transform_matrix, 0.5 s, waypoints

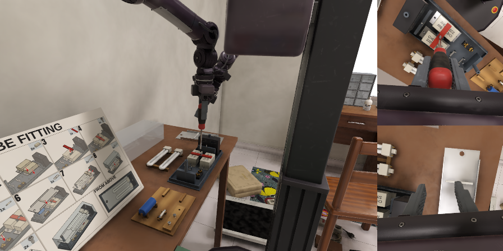R 335 -285 153, 41 11 -91, 26 -97 0, 46. L 244 -97 210, 0 0 -100, -56 83 0, 29. Base. Camera -16 635 454, 37 -86 -35, -91 -40 2
right matrix: 0.876 0.259 0.406 0.335 0.236 -0.966 0.108 -0.285 0.420 0.001 -0.908 0.153; gripper: 0.046
left matrix: -0.826 -0.564 0.003 0.244 -0.564 0.826 0.000 -0.097 -0.003 -0.001 -1.000 0.210; gripper: 0.029
base: 0.000 0.000 0.000

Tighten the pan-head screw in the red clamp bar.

right matrix: 0.877 0.259 0.405 0.335 0.236 -0.966 0.108 -0.285 0.420 0.001 -0.908 0.153
left matrix: 0.045 -0.999 0.002 0.242 -0.999 -0.045 0.008 -0.097 -0.008 -0.002 -1.000 0.210; gripper: 0.020
